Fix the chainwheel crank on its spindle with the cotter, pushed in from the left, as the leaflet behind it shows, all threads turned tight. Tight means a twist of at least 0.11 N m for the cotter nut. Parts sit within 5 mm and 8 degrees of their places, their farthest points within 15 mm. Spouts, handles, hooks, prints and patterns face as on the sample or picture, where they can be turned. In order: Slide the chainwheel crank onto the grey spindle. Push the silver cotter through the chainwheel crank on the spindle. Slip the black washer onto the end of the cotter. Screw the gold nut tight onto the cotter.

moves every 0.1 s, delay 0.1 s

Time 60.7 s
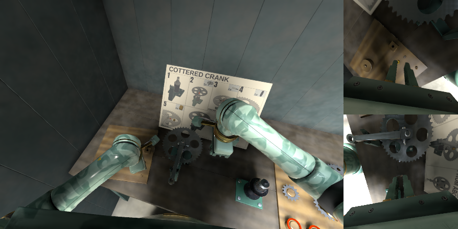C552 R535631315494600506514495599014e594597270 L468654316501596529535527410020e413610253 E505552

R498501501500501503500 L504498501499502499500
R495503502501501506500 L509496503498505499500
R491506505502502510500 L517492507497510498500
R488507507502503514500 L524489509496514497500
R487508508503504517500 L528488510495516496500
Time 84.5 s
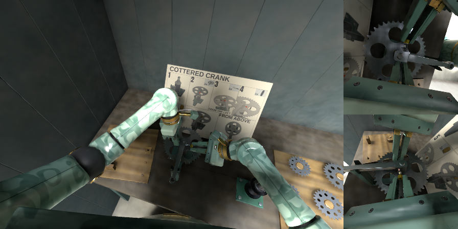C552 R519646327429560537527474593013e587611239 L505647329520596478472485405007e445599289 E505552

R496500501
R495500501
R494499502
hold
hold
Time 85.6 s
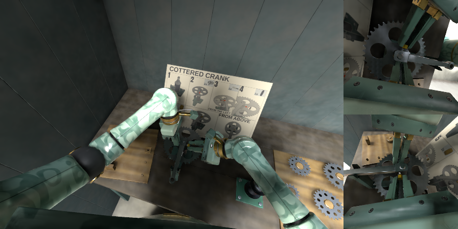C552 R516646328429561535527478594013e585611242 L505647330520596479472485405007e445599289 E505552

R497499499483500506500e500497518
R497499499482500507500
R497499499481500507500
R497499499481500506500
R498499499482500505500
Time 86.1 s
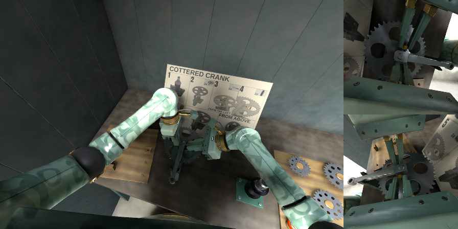C552 R516646327422561515528513595013e586609252 L505646329520596479472484405007e445599288 E505552

R498499499482500505500
R498499499482500506500
R498499499482500506500
R498499499488501504500
hold
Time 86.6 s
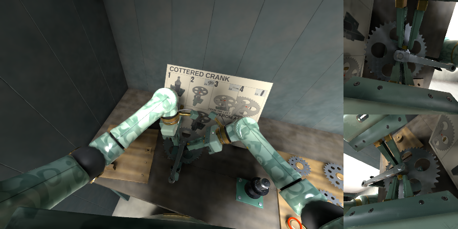C552 R516645327418557498525539588013e586606260 L505646329520596479473484405007e445599288 E505552

hold
R500499499
R502500498
hold
hold
R501499499499500501511
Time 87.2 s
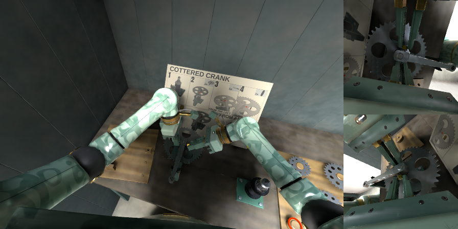C552 R516645327417556498525540588013e587606260 L506646329520596478473484405007e445599288 E505552

R499499500500500500500
hold
R501501502
R505498502
R508495501
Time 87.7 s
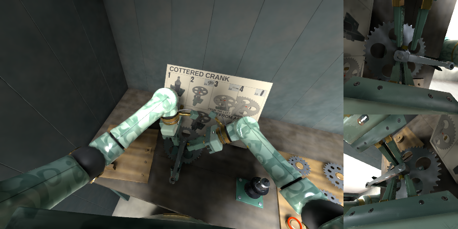C552 R516645327417556498525540588024e587605260 L505646330520596479472485405007e445599289 E505552

R506492499505500497497
R502492497510499494494
R496492496513499492500e502503488
R493493496515499490496e499505487
R490493496516499489500
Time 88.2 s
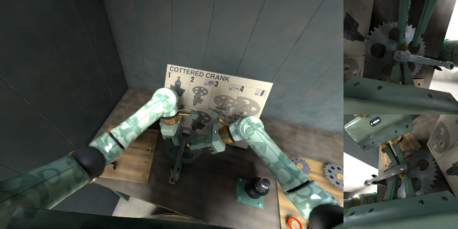C552 R517641326423563506527524593014e589606256 L505647330520596479472485405007e445599289 E505552

R491494496515499490500
R493495497511499493500
R496498497508499496496
R497503496504500498500
R498508495
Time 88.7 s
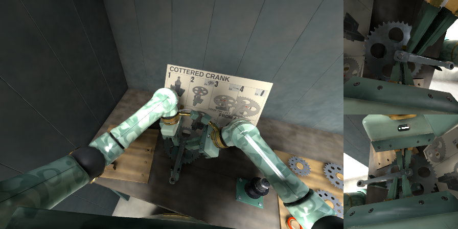C552 R513639324432570519527500596010e589608251 L506646329520596479472485405007e445599288 E505552

R500507500
R502505507
R505501516
R507501522
R505502517
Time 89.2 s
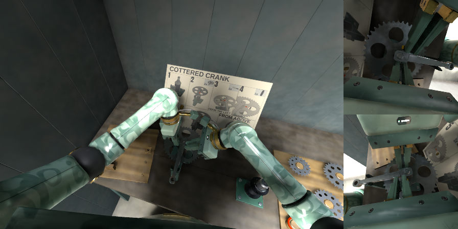C551 R514641328432570520528500596010e588607255 L505647330520596479473485405007e445599289 E505552

hold
hold
R500501500
R500501500
R500501502
R501501504
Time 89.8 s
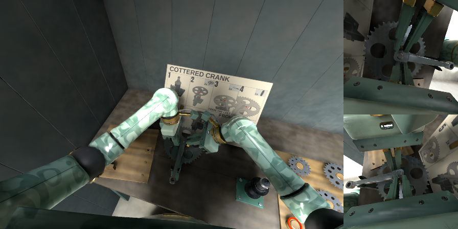C552 R515641331432570520528500596010e587607256 L506646330520596479472485405007e445599289 E505552

R500498504
R500495501
R497494491
R495497481
R493502478e499506482
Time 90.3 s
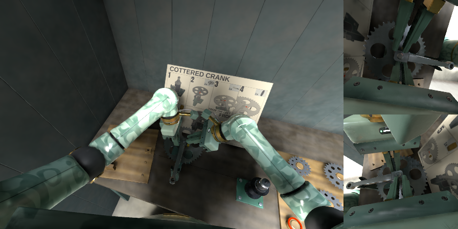C552 R514640329432571520528500596010e588607255 L506646329520596478472484405007e445599288 E505552

R494505481
R497505492
R501503504
R504501512
R506502517
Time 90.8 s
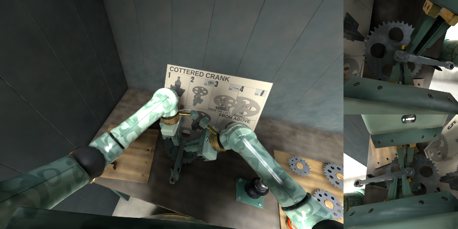C551 R513641325431570520528500596009e587608253 L505647330520596479473485405007e445599289 E505552

R506502518
R506502517
R505498512
R501495504
R497495492
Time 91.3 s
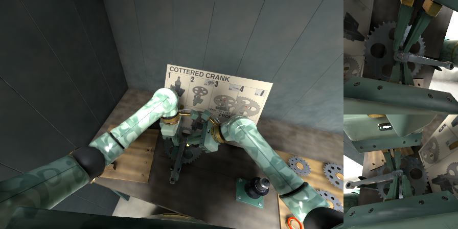C552 R515641332432570519528501596010e587607257 L506647329520596478472484405007e445599288 E505552

R495497481
R494501478
R494504481
R497505492
R501504504
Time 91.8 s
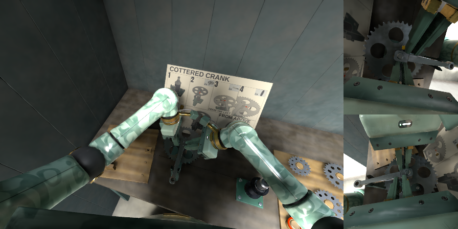C552 R512641323432571520528500596010e588608251 L506647330520596479472485405007e445599289 E505552

R504501512
R505501516e495499510
R506502518
R506502518
R504497512
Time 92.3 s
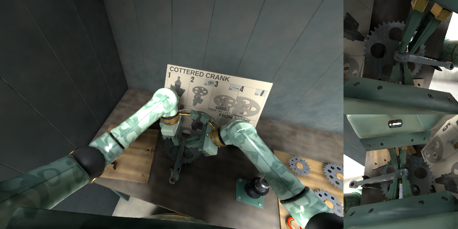C552 R514641330431570519528501596010e587607256 L506647330520596479473485405007e445599289 E505552

R501496504
R498495491
R495497481
R493501478
R494505482
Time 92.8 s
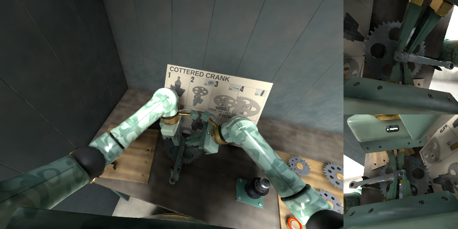C552 R513640327432570520528500596010e588608253 L505646330520596479472485405007e445599289 E505552

R498505493
R502503504
R505501516
R507502522
R506502517
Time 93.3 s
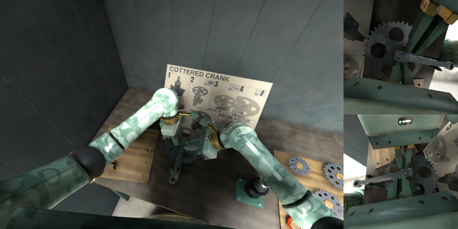C551 R513641328431570519528500596009e588607255 L505647330520596479473485405007e445599289 E505552

hold
hold
hold
R501502504
R502501507
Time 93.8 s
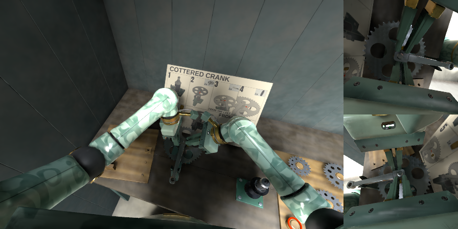C552 R514641330431570519528501596010e588607256 L506646330520596479473485405007e445599289 E505552

R501498506
R500495501e498501500
R497494491
R494497482
R493502478
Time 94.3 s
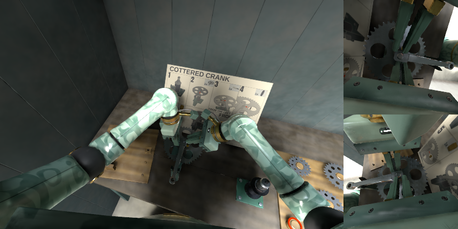C552 R514640329432570520528500596010e588607255 L506646329520595478472484405007e445599288 E505552

R495505481
R498505492
R501503504
R503501512
R505502517
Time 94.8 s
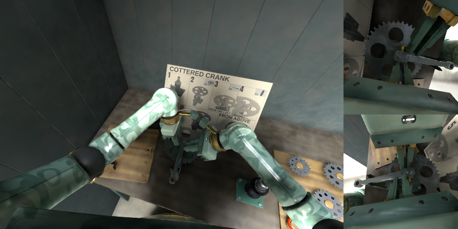C551 R513641325432570520528500596009e588608253 L505646330520596479473485405007e445599289 E505552

R506502518
R506503518
R504498512
R501496504
R498494492
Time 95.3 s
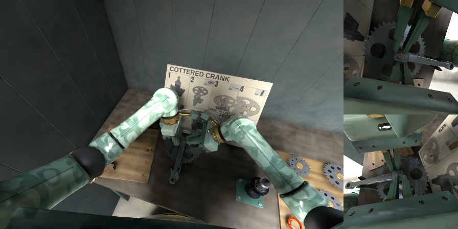C552 R515641332432570519528501596010e587606257 L506646329520596478472484405007e445599288 E505552

R495496482e501504486
R493501478
R494505481
R498505492
R501504504
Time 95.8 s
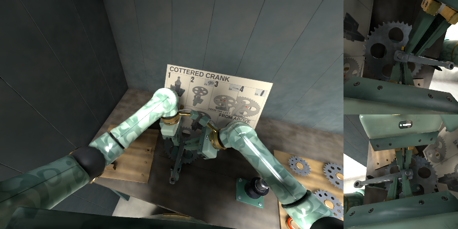C552 R512641323432571520528500596010e588608251 L506647330520596479472485405007e445599289 E505552

R504502512
R505502517
R506502518
R506502518
R505498512
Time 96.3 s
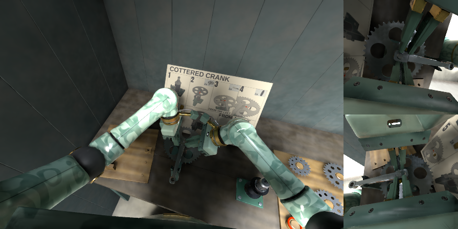C552 R514641330431570519528501596010e587607256 L506647330520596479473485405007e445599289 E505552

R502496504
R497495491
R494497481
R493501478
R495504482e499505484
